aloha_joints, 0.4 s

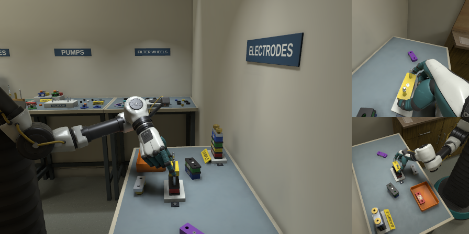R joints 24 3 76 -44 -90 123, 525 -392 91, 48 -23 -85, -44 -90 0, 46, tips 15 5 124, 15 87 125, 6 45 63, -10 42 56, -22 41 51. Torso joints 441. Base. Camera 196 -998 432, 48 84 -26, 87 -49 0
[0.415, 0.048, 1.330, -0.770, -1.565, 2.139, 0.48, 0.015, 0.005, 0.124, 0.015, 0.087, 0.125, 0.006, 0.045, 0.063, -0.010, 0.042, 0.056, -0.022, 0.041, 0.051, 0.441, 0.000, 0.000, 0.000]

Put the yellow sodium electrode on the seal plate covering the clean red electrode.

[0.395, 0.045, 1.250, -0.774, -1.494, 2.211, 0.32, 0.015, 0.021, 0.124, 0.016, 0.070, 0.124, 0.006, 0.044, 0.063, -0.011, 0.042, 0.056, -0.021, 0.041, 0.051, 0.441, 0.000, 0.000, 0.000]
